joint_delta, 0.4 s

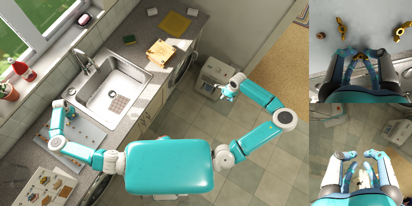R joints 115 85 -117 109 111 -72 96, 418 -383 231, 0 0 -100, 50 -86 0, 26, tips 0 -20 123, 20 0 123, 0 20 123, -20 0 123. L joints 28 80 -42 67 -91 73 73, 395 649 24, 0 0 -100, 14 99 0, 24, tips 0 19 123, 19 0 123, 0 -19 123, -19 0 123. Torso joints 556. Base. Camera -70 42 1438, 36 2 -93, -3 -100 -3

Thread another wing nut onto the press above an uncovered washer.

R500499500499500500500501t500500500i500500500m500500500r500500500 L501498499497499499498490t500495500i495500500m500505500r505500500 B500500500
